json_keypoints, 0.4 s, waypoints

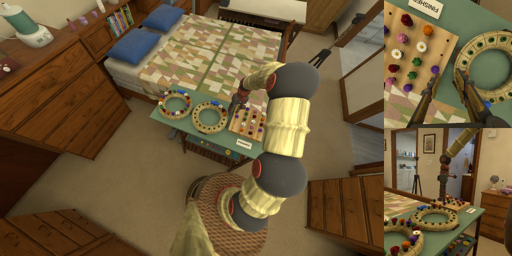R 645 50 906, 0 0 -100, -32 95 0, 42. Base. Camera 40 210 1717, 43 12 -90, 26 -97 0
{"arm": {"points": [645.0, 49.9, 1025.6, 654.6, 20.5, 905.6, 635.0, 79.2, 905.7]}, "base": [0.0, 0.0, 0.000]}

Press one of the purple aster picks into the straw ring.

{"arm": {"points": [649.4, 7.1, 1019.7, 655.3, -22.7, 899.6, 642.4, 37.8, 899.9]}, "base": [-0.1, -0.1, 0.000]}
